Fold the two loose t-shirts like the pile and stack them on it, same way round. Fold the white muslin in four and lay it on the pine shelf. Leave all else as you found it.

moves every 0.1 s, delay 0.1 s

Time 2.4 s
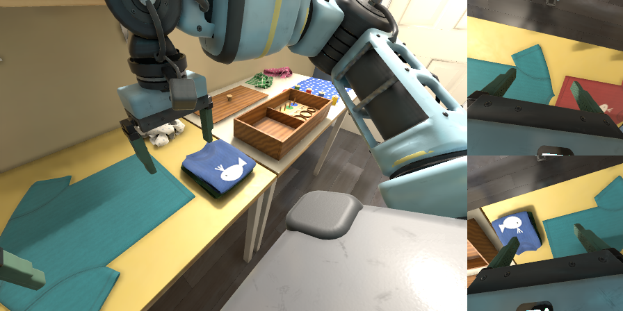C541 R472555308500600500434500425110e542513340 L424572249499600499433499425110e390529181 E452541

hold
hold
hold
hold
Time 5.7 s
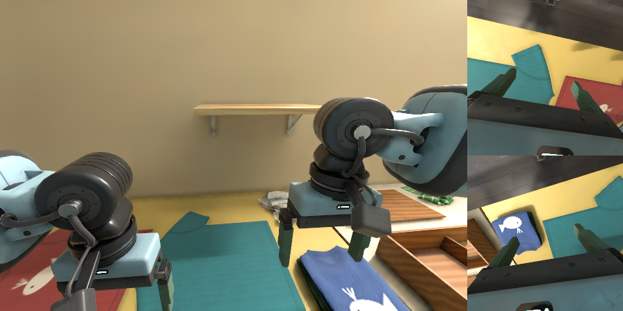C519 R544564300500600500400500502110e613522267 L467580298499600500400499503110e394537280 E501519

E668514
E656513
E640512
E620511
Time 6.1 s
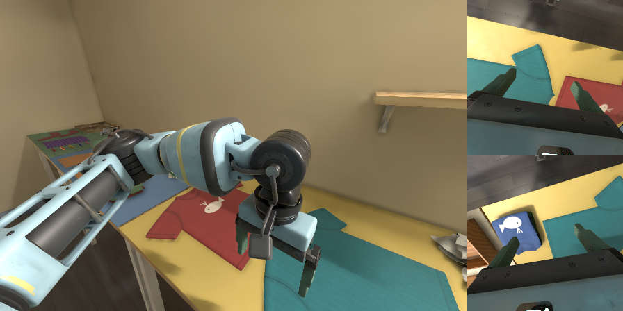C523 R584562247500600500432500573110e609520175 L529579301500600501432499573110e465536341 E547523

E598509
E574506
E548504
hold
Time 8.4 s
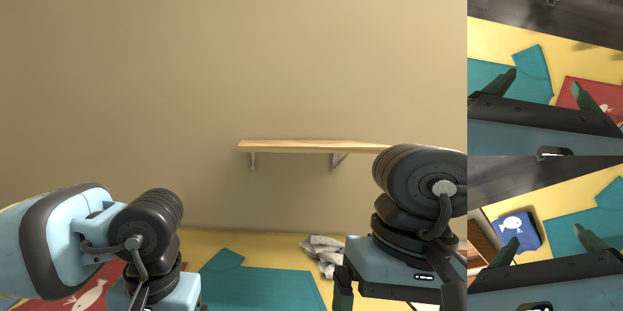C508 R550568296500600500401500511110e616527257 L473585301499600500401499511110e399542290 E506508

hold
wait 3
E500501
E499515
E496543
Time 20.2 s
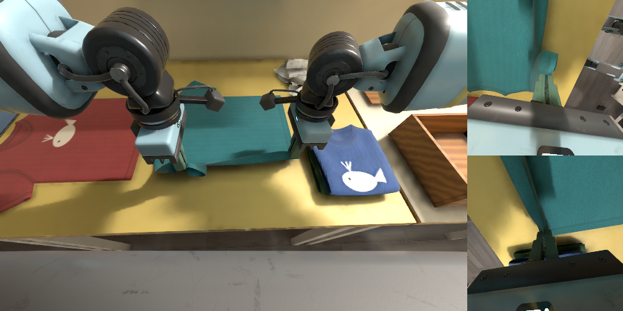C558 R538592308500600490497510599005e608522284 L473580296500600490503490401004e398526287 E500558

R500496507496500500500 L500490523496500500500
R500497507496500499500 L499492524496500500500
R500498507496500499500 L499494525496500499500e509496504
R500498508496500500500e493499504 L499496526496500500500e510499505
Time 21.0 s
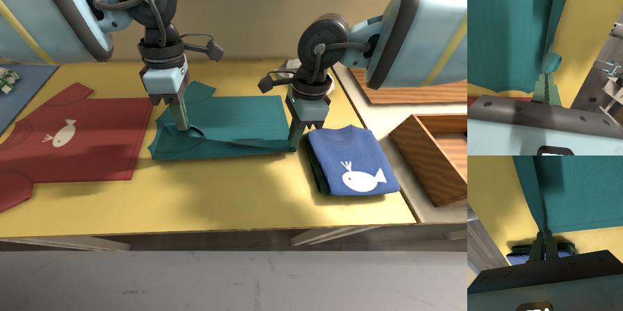C558 R538589314501598478497522598005e603522287 L473574315501598478503478403004e405526291 E500558

R499500500500500500500
hold
hold
hold
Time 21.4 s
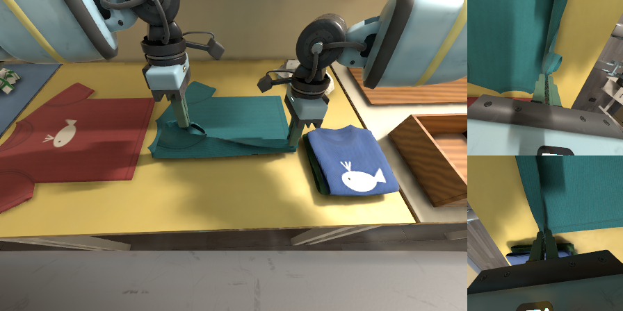C558 R537590315501598478497522597005e603523287 L473575317500597478503478403004e406527291 E500558

hold
hold
hold
hold
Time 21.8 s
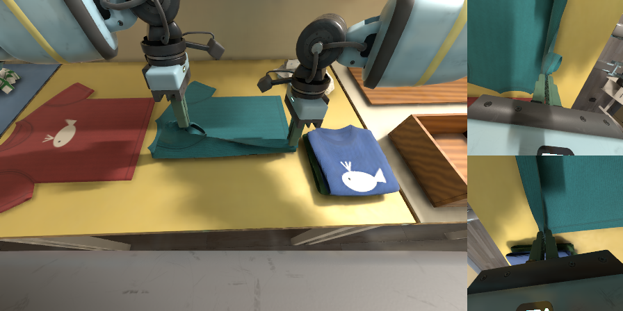C558 R537590315501598478497522598005e603523287 L473575317500597478503478403004e406527291 E500558

hold
hold
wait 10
R500500503498500500500 L499502510498500500500
R500501506496500500500 L499504521497500500500
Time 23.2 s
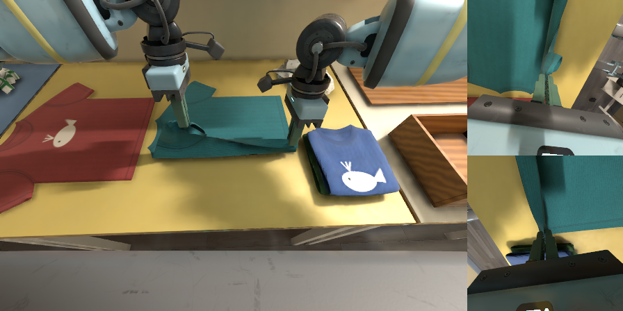C558 R538590315501598478497522598005e603523287 L473575317500597478503478403004e406527291 E500558

R500502508496500500500 L500507524496500500500
R500502507496500500500 L500509522496500500500
R500503506496500500500 L499510520497500500500
R500504505497500500500 L499511518497500500500
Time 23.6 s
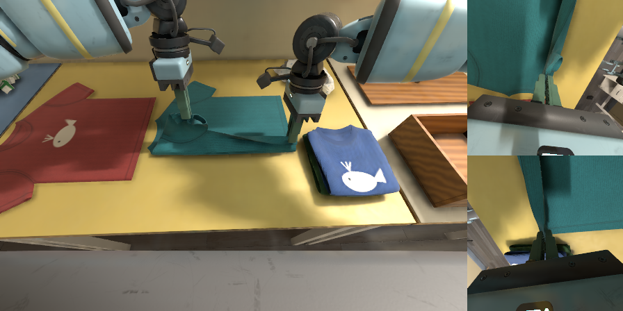C558 R537590318500596472497528596005e599525289 L472578327501596471503471404004e413530295 E500558

R500504505497500499500 L500512516497500500500
R500504504497500499500 L500513514498500500500
R500504504498500500500 L499514512498500500500
R500504503498500500500 L499514510498500500500
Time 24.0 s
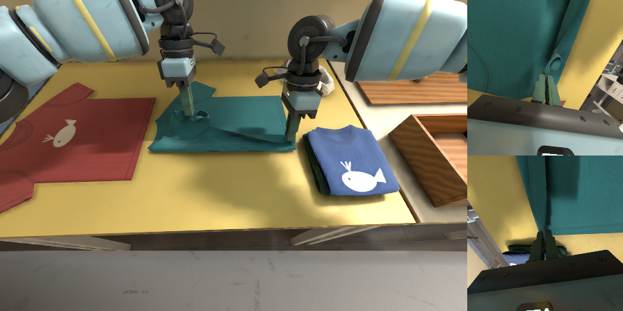C558 R537592320501595468498532595004e597526290 L472583333501595468503468405004e418532296 E500558

R500504502498500500500 L500514508498500500500
R500504502498500500500 L500513507
R500504502 L500512505499500500500
R500504501499500500500 L500512504499500500500
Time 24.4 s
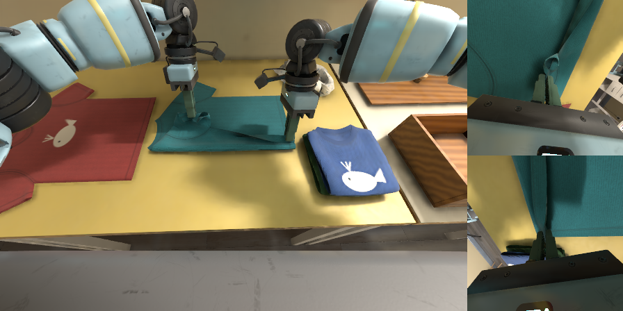C558 R537594321501594465498535594004e595528291 L472589337501594465503465406004e423537297 E500558

R500504501499500500500 L500511503499500500500
R500503501499500500500 L500510502499500500500
R500503500499500500500 L500509501
R500503500499500500500 L500508500
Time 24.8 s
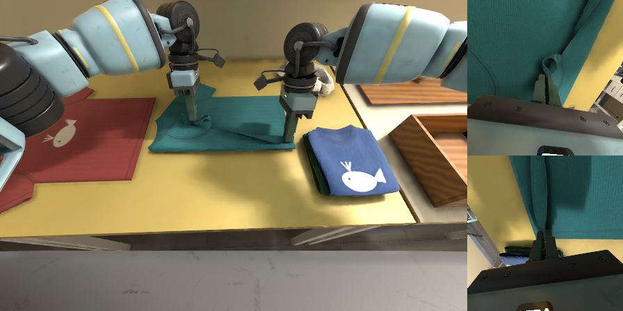C558 R537595321501593463497537593004e595529292 L472594338501593463503463407004e425539298 E500558

hold
hold
L500500500
hold
hold
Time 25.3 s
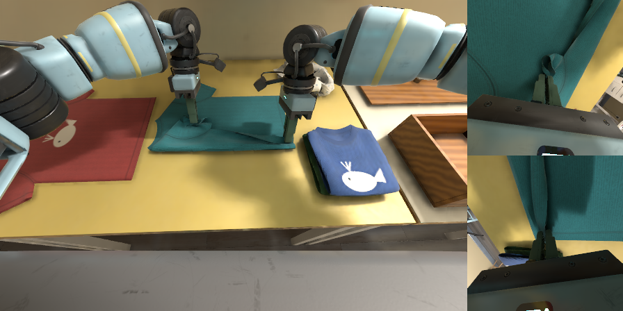C558 R537596321501593463497537593004e594530292 L472596338501593463503463407004e425540298 E500558

R500500499 L500500499
R500500498 L500500497
R500500498 L500501495
R501501497 L500501494
R501501497 L500501494499500500500
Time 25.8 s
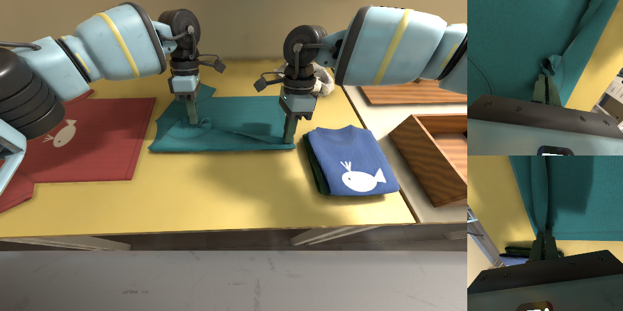C558 R537596320501593463497537593004e595530292 L472596336501593463503463407004e423540297 E500558

R500501497 L500501494
L500501495
R500500498 L500500496
hold
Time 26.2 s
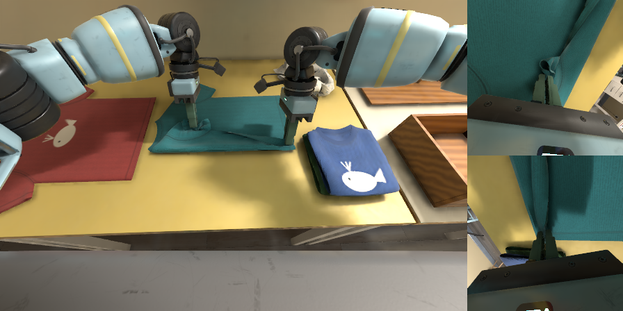C558 R538596319501593463498537593004e596529292 L472596334501593462503462407004e421540297 E500558

hold
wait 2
R500501500500500500509 L500500500500500500510
hold
R500500500
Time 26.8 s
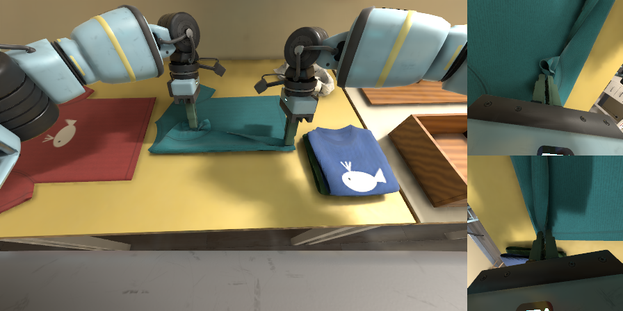C558 R538596319501593463498537593004e596530292 L472596334501593462503462407011e421540297 E500558

R500499500 L500499500
R500499500500500500511 L500499500500500500510
hold
R500499500500500500506 L500499500500500500506
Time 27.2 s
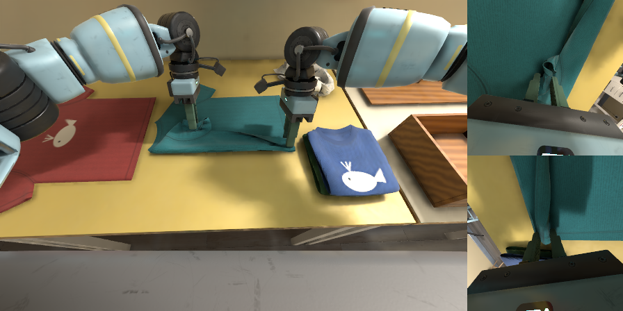C558 R538596319501593463498537593024e596529291 L472596334501593462503462407024e421540297 E500558

R500497502 L500498503
R500496506 L500496506
R499497509 L500497508
R500498510 L500498509
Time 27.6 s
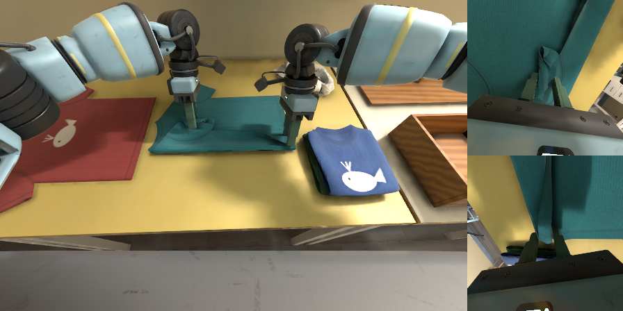C558 R537595320501593463497537593030e595529292 L472595335501593462503462407030e422540297 E500558

R500497511 L500497512
R500495514 L500494514
R499490515 L500490514
R500484514 L499484514
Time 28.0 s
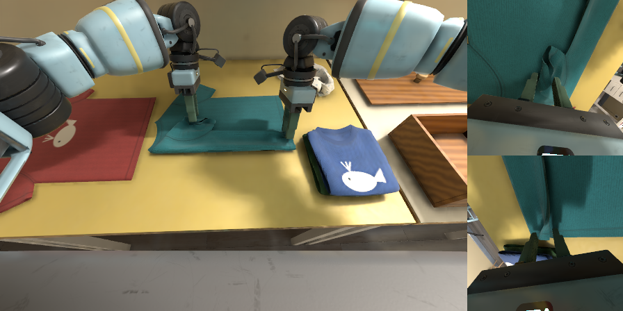C558 R537593326501593463498537593030e592529293 L472593340501593462503462407030e427539298 E500558

R499480511 L499480512
R500479507 L500479508
R500484504 L500485503
hold
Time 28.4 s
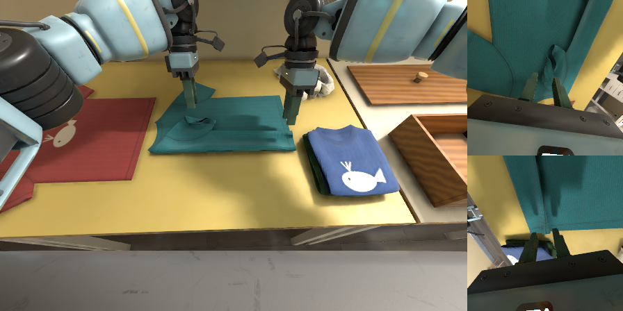C558 R537585330501593463497537593030e589526294 L472585345501593462503462407030e434535299 E500558

hold
L500501501
hold
L500500500
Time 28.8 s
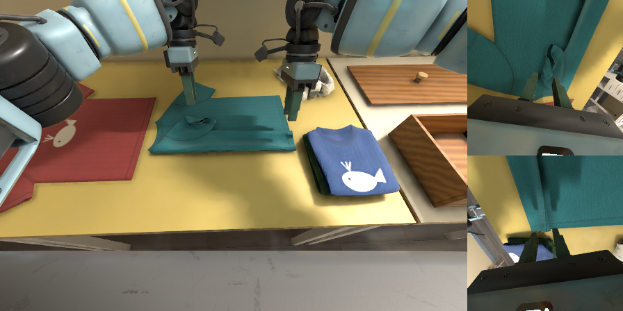C558 R537584331501593463498537593030e588526294 L472584345501593462503462407030e434534298 E500558

L500500499500500500496
R500500501502500500500 L500501498502500500500
R500501503504500500500 L499502495506500500491
R499501505507499500500e505493497 L499503491509499500500e467492496
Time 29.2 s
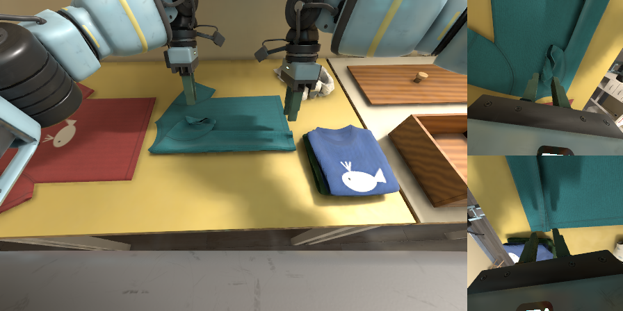C558 R537584331501594465497535594030e589525293 L472584345501593465503465407020e430534298 E500558

R499502507510499501500e507491496 L499504487512499500492e462493494
R500502508512500501500e510493495 L498506485514499501500e462497492
R500502509513500501500 L498507484515499501496e464497490
R499502509513499500500 L499511483514499500500e469496490
